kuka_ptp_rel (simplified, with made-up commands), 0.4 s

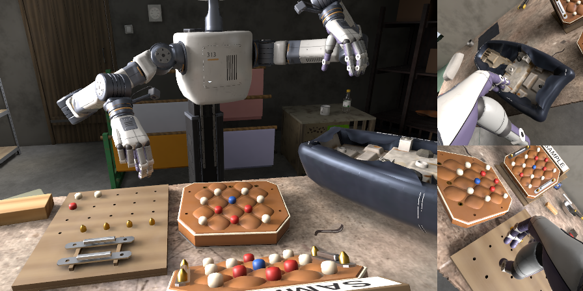R joints 20 66 -9 111 63 -73 14, 525 -395 102, 0 0 -100, 99 17 0, 27, tips 15 26 124, 24 68 126, 6 68 125, -10 40 66, -22 39 59. L joints 92 45 -59 111 69 -102 56, 541 189 311, 0 0 -100, -100 0 0, 96, tips 15 12 123, 21 -106 124, 4 -106 125, -13 -107 122, -28 -104 102. Torso joints 694. Base. Camera 1253 -477 436, -86 35 -36, 38 92 -2

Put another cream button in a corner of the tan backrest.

R: PTP_REL {A1 -26.25, A2 -0.50, A3 28.47, A4 -3.33, A5 6.99, A6 1.40, A7 -14.55}
R: GRIP(27.2)
